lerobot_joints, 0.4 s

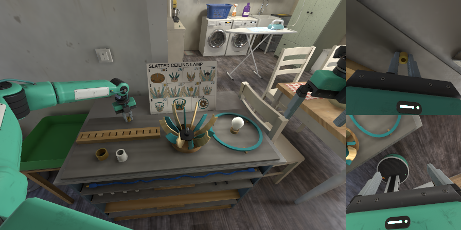R joints 122 56 -101 112 -68 98 -124, 499 -279 338, 0 0 -100, 0 -100 0, 110. L joints 91 53 -110 82 -86 71 -108, 648 413 34, 0 -1 -100, 69 -72 1, 20. Torso joints 664. Base. Head 14 42. Camera 137 21 601, 72 18 -67, 24 -97 0
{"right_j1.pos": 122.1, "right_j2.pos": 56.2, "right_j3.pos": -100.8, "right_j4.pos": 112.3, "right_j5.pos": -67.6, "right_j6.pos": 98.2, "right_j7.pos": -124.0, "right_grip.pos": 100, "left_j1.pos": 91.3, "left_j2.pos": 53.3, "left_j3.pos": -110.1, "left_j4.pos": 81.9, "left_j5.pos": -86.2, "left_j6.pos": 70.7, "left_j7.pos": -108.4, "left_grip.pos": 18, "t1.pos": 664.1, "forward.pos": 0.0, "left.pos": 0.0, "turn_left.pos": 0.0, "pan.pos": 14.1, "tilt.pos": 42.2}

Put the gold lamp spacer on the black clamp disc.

{"right_j1.pos": 121.9, "right_j2.pos": 56.4, "right_j3.pos": -100.8, "right_j4.pos": 112.5, "right_j5.pos": -67.8, "right_j6.pos": 98.0, "right_j7.pos": -124.0, "right_grip.pos": 100, "left_j1.pos": 95.0, "left_j2.pos": 52.7, "left_j3.pos": -109.0, "left_j4.pos": 86.8, "left_j5.pos": -85.9, "left_j6.pos": 74.7, "left_j7.pos": -103.0, "left_grip.pos": 0, "t1.pos": 666.3, "forward.pos": 0.0, "left.pos": 0.0, "turn_left.pos": 0.0, "pan.pos": 14.0, "tilt.pos": 42.2}
